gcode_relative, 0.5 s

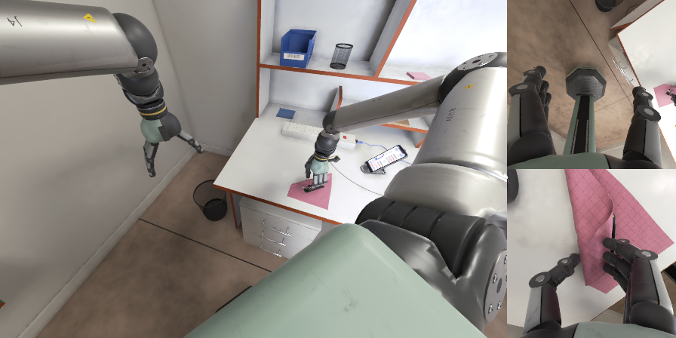R 398 -528 34, 0 0 -100, -97 23 0, 34, tips 0 -27 145, 23 25 146, 0 25 147, -23 25 146. L 559 -36 292, 0 0 -100, 0 -100 0, 126, tips 0 76 145, 23 -74 147, 0 -74 147, -23 -74 147. Base. Camera 121 -44 650, 57 -35 -74, -52 -85 0

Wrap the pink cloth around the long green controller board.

T1 G91 G1 X-62.9 Y15.4 Z0.4 A0.0 B0.0 C0.0 S34.3
